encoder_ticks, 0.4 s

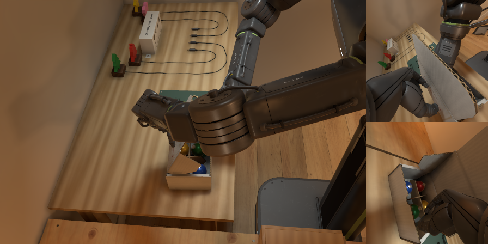R joints 43 17 -92 91 8 -68 54, 433 16 106, 7 -27 -96, 85 53 -8, 11, tips 12 23 105, 12 56 105, 5 36 62, -9 34 56, -18 34 49. L joints 84 22 -122 71 121 -43 -51, 518 88 187, -12 25 -96, -6 96 26, 25, tips 12 -13 104, 12 -65 105, 5 -37 62, -8 -34 56, -18 -33 50. Torso joints 933. Base. Camera 344 646 983, 15 -61 -78, -99 -12 -10
2537,2239,1006,3086,2139,1269,2657,11,12,23,105,12,56,105,5,36,62,-9,34,56,-18,34,49,3000,2294,657,2852,3429,1555,1463,25,12,-13,104,12,-65,105,5,-37,62,-8,-34,56,-18,-33,50,933,0,0,2048

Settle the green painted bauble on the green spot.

2534,2239,1013,3089,2150,1262,2662,16,12,17,105,13,61,105,5,36,62,-9,34,55,-18,34,49,3000,2294,657,2852,3429,1556,1463,25,12,-13,104,12,-65,105,5,-37,63,-8,-34,56,-18,-33,49,933,0,0,2048
